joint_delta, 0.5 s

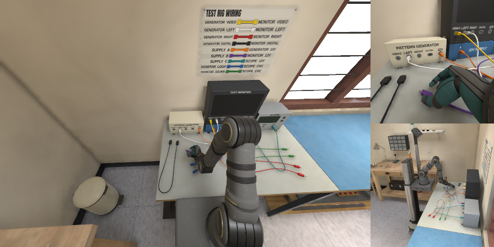R joints 7 38 15 139 1 -53 49, 463 103 25, 40 61 -68, 83 -55 0, 15, tips 13 20 104, 13 59 105, 5 37 62. Torso joints 563. Base. Head -3 45. Camera 21 155 718, 71 -4 -71, -5 -100 0

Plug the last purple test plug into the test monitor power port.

R495538494484496478495501t500499500i500501500m500500500 B500500500 E499500
